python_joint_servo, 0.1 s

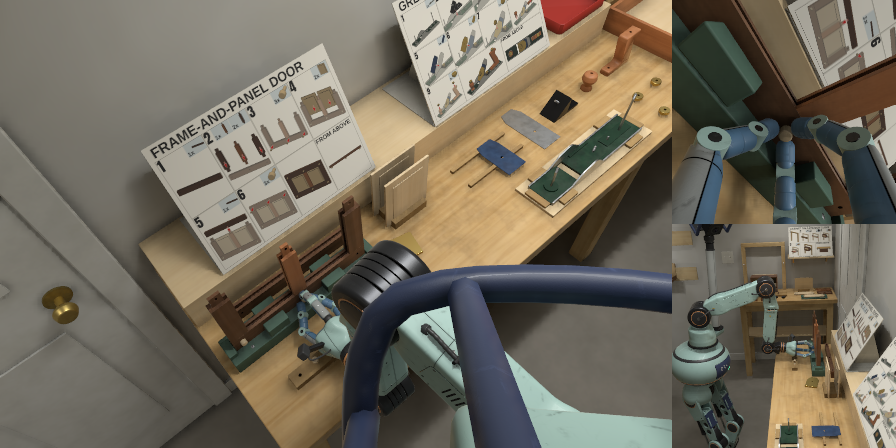R joints -28 61 122 8 -89 59, 533 255 911, 93 34 -14, 36 -79 50, 13, tips 0 -14 146, 14 8 146, -11 8 145. Torso joints 322. Base. Camera 26 263 1890, 56 -11 -82, -32 -94 -10
arm.servo_j([-0.490, 1.072, 2.137, 0.143, -1.559, 1.033])
arm.gripper.move(0.013)
arm.move_thumb(0.000, -0.014, 0.146)
arm.move_index(0.014, 0.008, 0.146)
arm.move_middle(-0.011, 0.008, 0.145)
torso.move(0.322)
base.move(0.000, 0.000, 0.000)

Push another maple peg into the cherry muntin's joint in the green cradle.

arm.servo_j([-0.489, 1.075, 2.135, 0.142, -1.561, 1.035])
arm.gripper.move(0.015)
arm.move_index(0.013, 0.008, 0.146)
arm.move_middle(-0.015, 0.009, 0.146)
